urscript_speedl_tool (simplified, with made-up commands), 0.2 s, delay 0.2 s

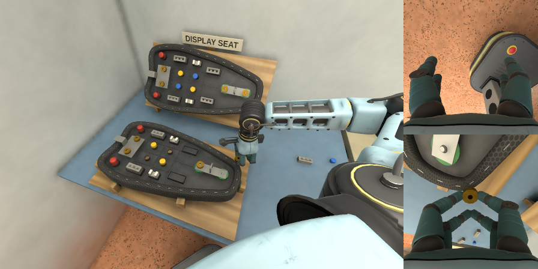R 157 530 331, 9 100 2, -9 -1 100, 19, tips 19 -18 130, 19 17 130, -19 5 127, -19 -5 127. L -286 967 -219, 0 100 0, 54 0 84, 112, tips 19 66 131, 19 -66 131, -19 -66 131, -19 66 131. Base. Head -29 50. Camera 1452, 0 77 64, 100 0 0

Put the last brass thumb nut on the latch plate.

right: speedl(in_tool([0.081, -0.003, 0.015, -0.07, 0.00, -0.44]), a=5)
right: rq_move(246)
right: set_thumb([-0.005, -0.004, 0.005])
right: set_index([0.000, 0.005, 0.005])
right: set_middle([0.000, 0.005, 0.005])
right: set_ring([0.000, -0.005, 0.005])
left: speedl(in_tool([0.001, -0.001, 0.001, 0.00, 0.00, 0.00]), a=5)
left: rq_move(0)
left: set_thumb([0.000, 0.000, 0.000])
left: set_index([0.000, 0.000, 0.000])
left: set_middle([0.000, 0.000, 0.000])
left: set_ring([0.000, 0.000, 0.000])
set_base([0.000, 0.000, 0.00])
set_head([0.00, 0.00])
